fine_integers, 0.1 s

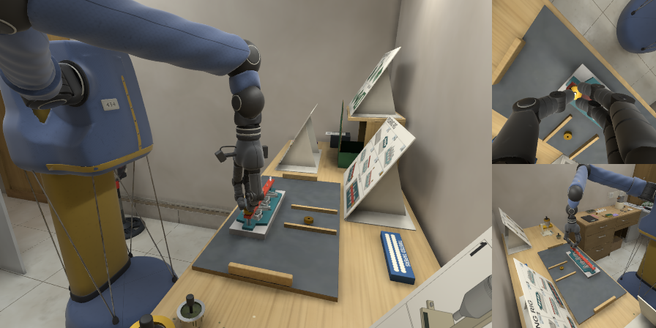R 783 -275 103, 0 0 -100, -63 77 0, 2, tips 0 -10 172, 15 15 177, -15 14 177. Base. Camera 994 -902 428, -31 90 -31, 95 32 -2
78277,-27524,10254,10557,-29558,-35,222,0,-1035,17216,1517,1505,17696,-1517,1370,17655,0,0,0

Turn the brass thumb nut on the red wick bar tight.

78141,-27641,9898,4173,-31039,-150,48,0,650,16294,1517,-392,16865,-1517,-459,16824,-6,-7,-3
